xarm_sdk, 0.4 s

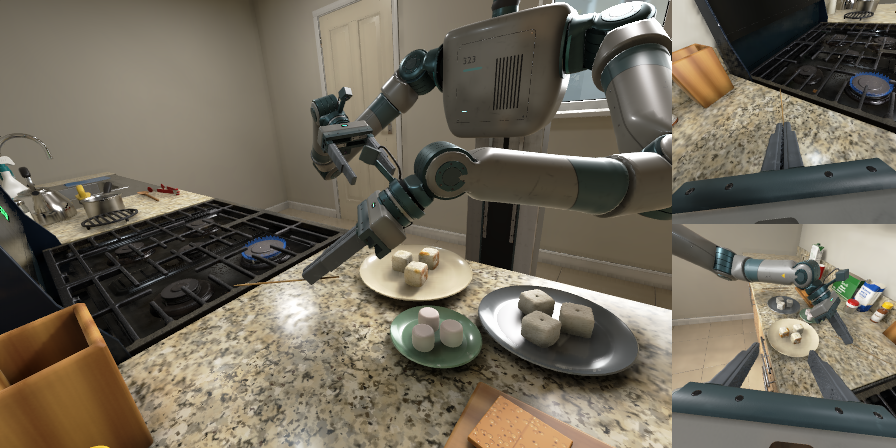R 526 -119 156, 32 77 -55, 93 -38 0, 90. L 796 -50 56, 51 -63 -59, -77 -63 0, 2. Camera 1071 296 308, -66 -66 -36, -67 73 -11
right.set_servo_cartesian([526.0, -119.0, 156.4, -179.9, -56.7, 67.7])
right.set_gripper_position(598)
left.set_servo_cartesian([795.7, -49.7, 55.6, 179.7, -53.9, -50.4])
left.set_gripper_position(11)

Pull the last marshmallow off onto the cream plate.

right.set_servo_cartesian([526.1, -119.0, 156.4, -180.0, -56.7, 67.7])
left.set_servo_cartesian([796.3, -50.0, 17.4, 179.9, -53.0, -50.3])
left.set_gripper_position(0)
